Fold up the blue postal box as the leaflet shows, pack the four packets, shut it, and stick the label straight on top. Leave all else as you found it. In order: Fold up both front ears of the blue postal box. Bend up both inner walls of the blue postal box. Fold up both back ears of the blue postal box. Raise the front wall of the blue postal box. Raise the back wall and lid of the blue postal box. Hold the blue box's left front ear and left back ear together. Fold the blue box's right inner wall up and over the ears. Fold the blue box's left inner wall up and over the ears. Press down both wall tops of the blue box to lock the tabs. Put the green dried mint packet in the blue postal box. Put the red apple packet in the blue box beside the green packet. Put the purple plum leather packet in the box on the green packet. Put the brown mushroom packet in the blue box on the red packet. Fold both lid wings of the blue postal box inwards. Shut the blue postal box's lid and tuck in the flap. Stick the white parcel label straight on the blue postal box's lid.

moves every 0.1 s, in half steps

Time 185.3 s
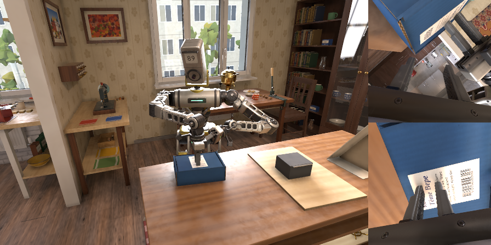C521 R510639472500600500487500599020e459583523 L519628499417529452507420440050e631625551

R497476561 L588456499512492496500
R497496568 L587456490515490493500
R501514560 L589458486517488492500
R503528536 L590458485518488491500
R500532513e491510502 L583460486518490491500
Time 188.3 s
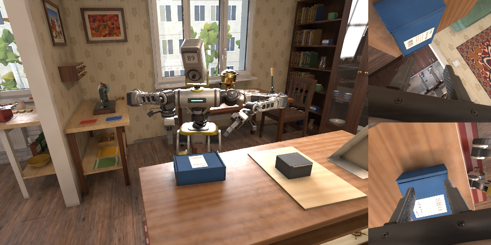C521 R478614482500600500487500599050e429571534 L549613496427545449509432427050e647593567

done
